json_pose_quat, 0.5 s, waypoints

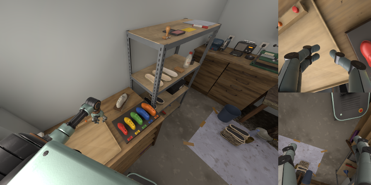R 182 -280 937, 1 -10 -100, 15 98 -10, 126, tips 0 -75 146, 12 74 147, -12 74 147. L 385 462 940, -3 7 -100, 43 -90 -8, 22, tips 0 20 145, 12 -19 147, -12 -19 147. Base. Camera 127 29 1680, 65 24 -72, 35 -94 0
{"right": {"position": [0.182, -0.280, 0.937], "rotation": [0.008, 0.074, 0.996, -0.049], "gripper": 0.126, "thumb": [0.000, -0.075, 0.146], "index": [0.012, 0.074, 0.147], "middle": [-0.012, 0.074, 0.147]}, "left": {"position": [0.385, 0.462, 0.940], "rotation": [0.037, -0.974, -0.223, 0.008], "gripper": 0.022, "thumb": [0.000, 0.020, 0.145], "index": [0.012, -0.019, 0.147], "middle": [-0.012, -0.019, 0.147]}, "base": [0.000, 0.000, 0.000]}

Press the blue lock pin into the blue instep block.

{"right": {"position": [0.181, -0.280, 0.937]}, "left": {"position": [0.263, 0.628, 0.933], "rotation": [0.031, -0.997, 0.066, 0.001], "thumb": [0.000, 0.020, 0.146], "index": [0.012, -0.019, 0.146]}}
